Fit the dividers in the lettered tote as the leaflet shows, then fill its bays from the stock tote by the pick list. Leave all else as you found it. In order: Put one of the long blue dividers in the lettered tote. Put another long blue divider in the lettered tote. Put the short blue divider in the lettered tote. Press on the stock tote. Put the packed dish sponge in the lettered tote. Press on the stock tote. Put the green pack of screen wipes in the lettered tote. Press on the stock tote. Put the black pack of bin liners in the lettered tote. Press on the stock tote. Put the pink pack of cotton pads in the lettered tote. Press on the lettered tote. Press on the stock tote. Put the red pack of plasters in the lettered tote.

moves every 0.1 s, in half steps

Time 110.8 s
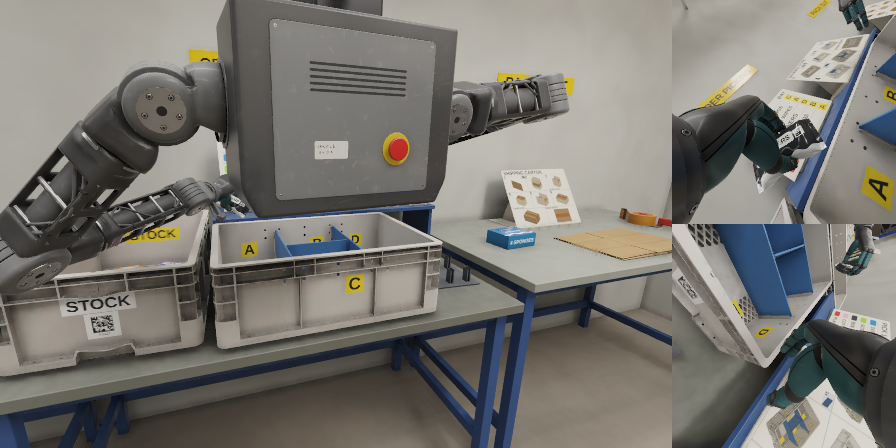C515 R551552557499576564409526467070t515504625i524589625m506590626r490540566e626480470 L428550513492558581452569446034t516479625i521430625m504431625r487435622e383546378

L612500510500522486500
L609500507500520486500
L612500504499520487500
L613498500489518492500
L613496500480516497500
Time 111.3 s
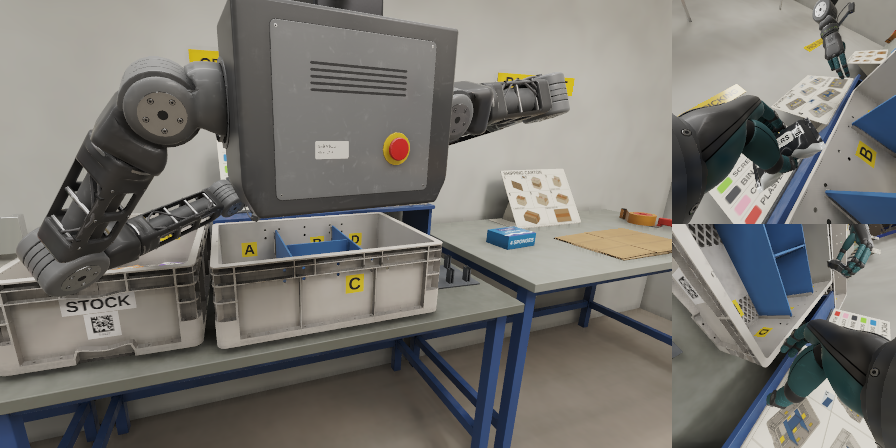C515 R551552557499576564409526467070t515504625i524589625m506590626r490540566e626480470 L459550514513560579451573452034t516479625i521430625m504431625r487435622e390552391

L612496498473516501500
L613496494470516504500
L613496488469516506500e526478596
L615496487469514506500e538480595
L613496486470514504500
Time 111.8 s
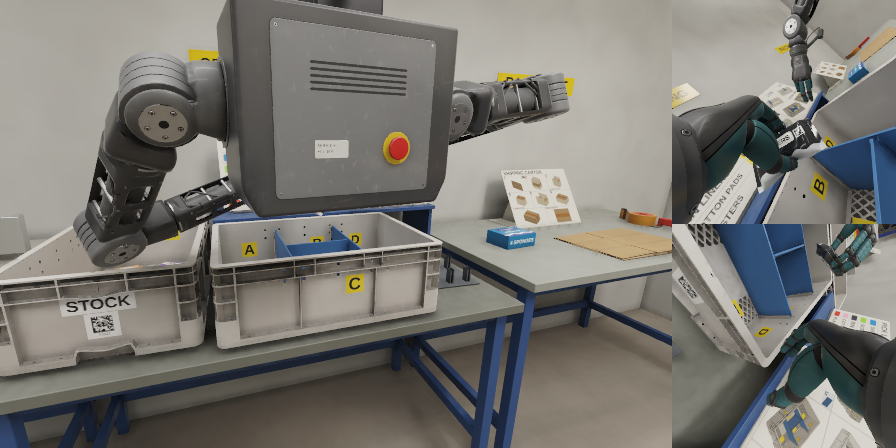C515 R551552557499576565409526467070t515504625i524589625m506590626r490540566e626480470 L486550512520577561443559444034t516479625i521430625m504431625r487435622e396548414

L613498483470514504500
L612506479470514507500
L610514477469512511500
L607526474469512517500
L605540474470512521500
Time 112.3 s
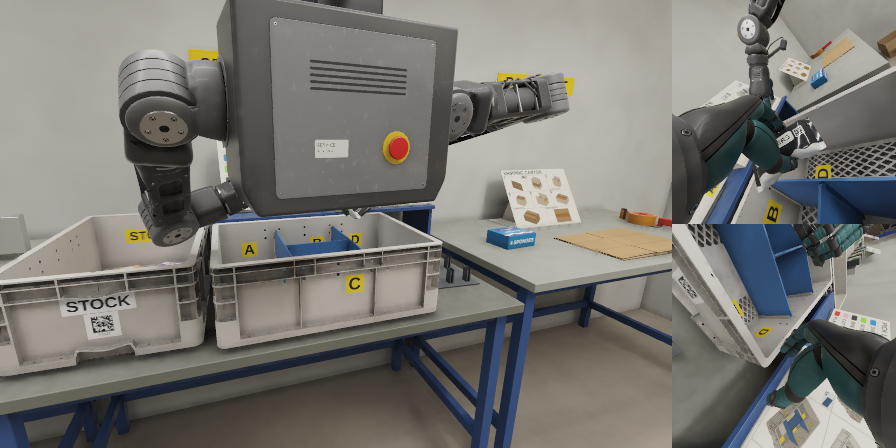C515 R551552557499576564409526467070t515504625i524589625m506590626r490540566e626480470 L515553506518592535432538437034t516479625i521430625m504431625r487435622e415545435

L593558474472512523500e579466562
L581572479470512524500e564444566
L561584484470512524500e555434561
L547594490470510524500e562456539
L533604493470510524500e569484518
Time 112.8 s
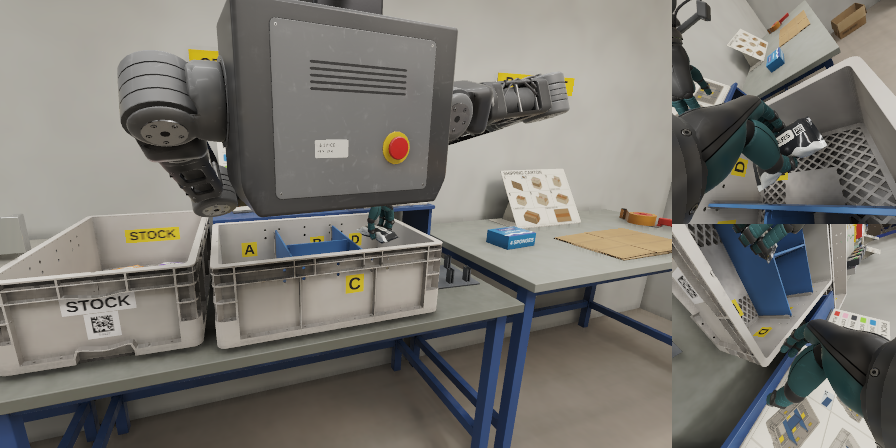C515 R551552557499576565409526467070t515504625i524589625m506590626r490540566e626480470 L537574499497600505420501440033t516479625i521430625m504431625r487435622e434533449

L523608494470510521500e574502503
L511610500480508514500e559514491
L504612501489504509500e545520486
L500606500496502504500e532520484
L500590497e527518484
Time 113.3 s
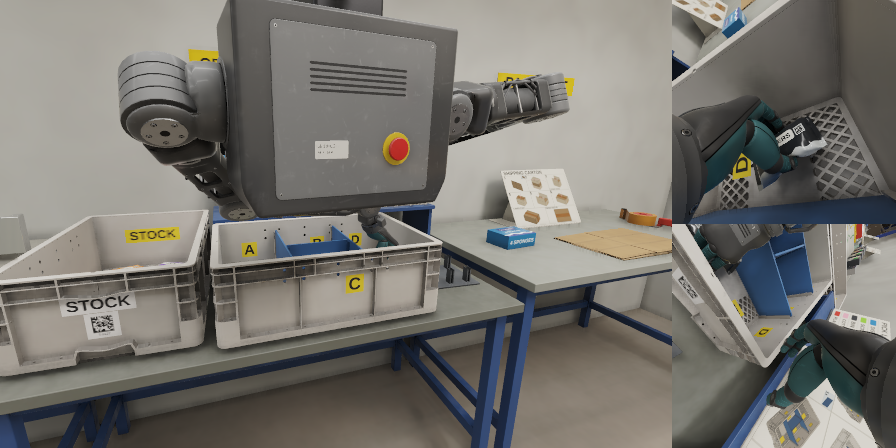C515 R551552557499576564409526467070t515504625i524589625m506590626r490540566e626480470 L539603498484598489418481446033t516479625i521430625m504431625r487435622e449536448

L500566500e518516484
L499544501r500501500e513512490
L500522500t499502500i500495501m500495501r500494501
Lt499512500i500486501m500485501r500487501
Lt499518500i500480500m500482500r500476499
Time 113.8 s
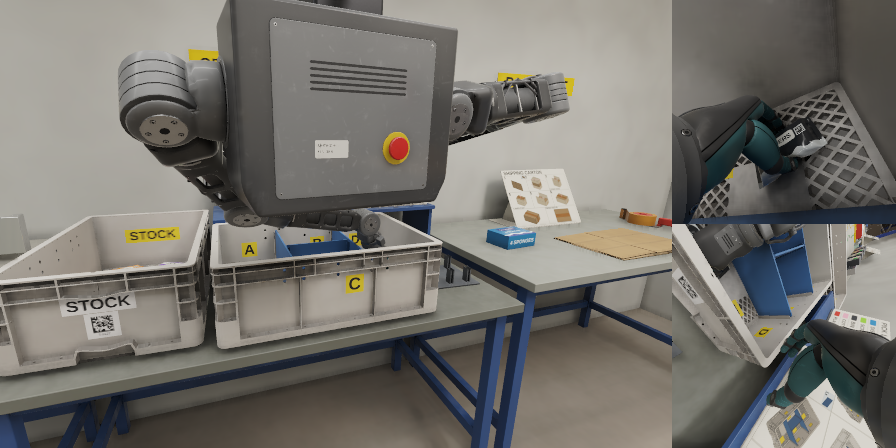C515 R551552557499576564409526467070t515504625i524589625m506590626r490540566e626480470 L539613498484598489418481446044t515483625i521424626m504424626r487428623e452538445

Lt500516499m500484499r501480499
Lt500509499
hold
Lr500499500
hold
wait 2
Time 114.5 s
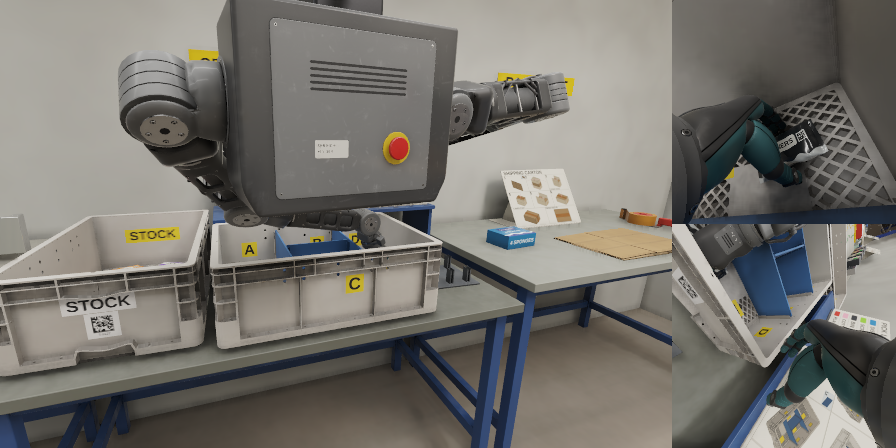C515 R551552557499576564409526467070t515504625i524589625m506590626r490540566e626480470 L539613498484598490418481446075t515498624i521409626m504408625r488409622e452538445

L500486500t500501500i500497499m500498500r500497500e496506496
L500466500e490508496
L500436500501500499500i500498500e479498504
L499410501504498496500
L496398501511494489500
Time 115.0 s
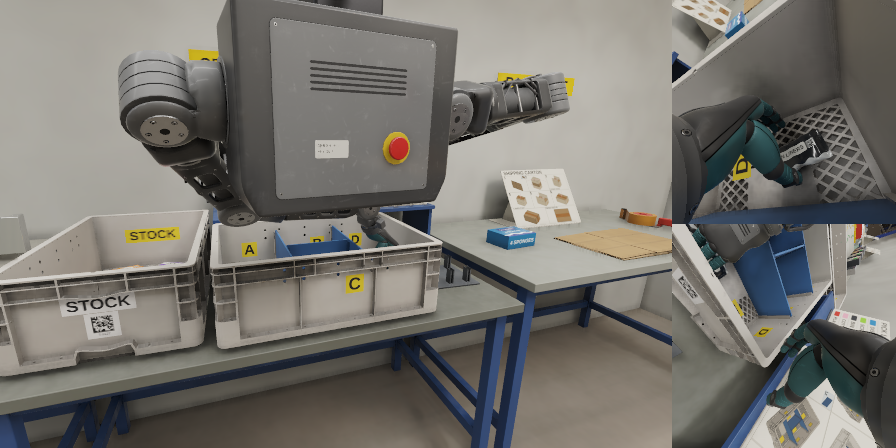C515 R551552557498576565409526467070t515504625i524589625m506590626r490540566e626480470 L539598498487599492418485445078t515499624i521406626m504407625r488406622e447538446

L493400499521490482500
L490404499527488476500e428494502
L487408501527488473500e431494499
L479412507527490473500e435500492
L470416513525490474500
